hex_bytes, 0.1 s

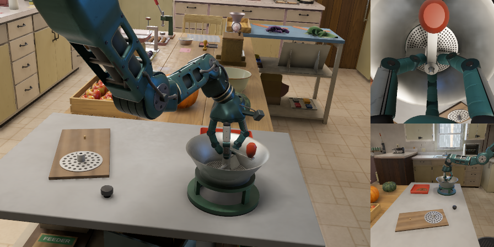R 138 489 956, 7 100 -6, -93 4 -38, 23, tips 0 -21 152, 17 10 152, -17 10 151. Base. Camera 1430, 2 40 92, 100 -5 0

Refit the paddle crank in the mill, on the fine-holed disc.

8147F9711800800800A4F8007C98098368237FC7CE8207FD800800800
